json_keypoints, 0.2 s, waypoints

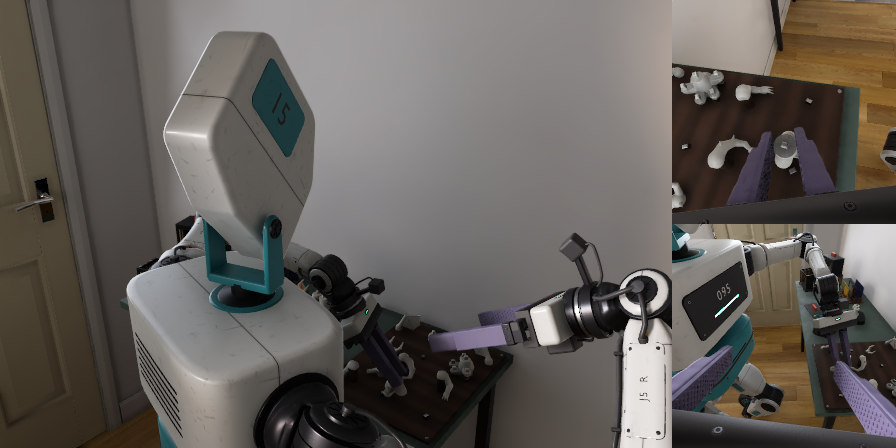R 335 -161 1072, -28 83 -48, 96 22 -18, 128. L 441 107 791, 34 -46 -82, -80 -60 0, 27. Camera -231 -671 1533, 52 77 -37, 83 -56 -1
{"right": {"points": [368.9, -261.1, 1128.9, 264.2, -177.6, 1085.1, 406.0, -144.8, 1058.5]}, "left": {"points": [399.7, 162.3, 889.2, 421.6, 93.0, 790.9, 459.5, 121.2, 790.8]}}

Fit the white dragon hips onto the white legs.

{"right": {"points": [369.0, -261.3, 1128.9, 264.3, -177.7, 1085.1, 406.1, -144.9, 1058.5]}, "left": {"points": [399.6, 162.2, 897.9, 432.2, 100.9, 799.5, 448.6, 113.1, 799.4]}}
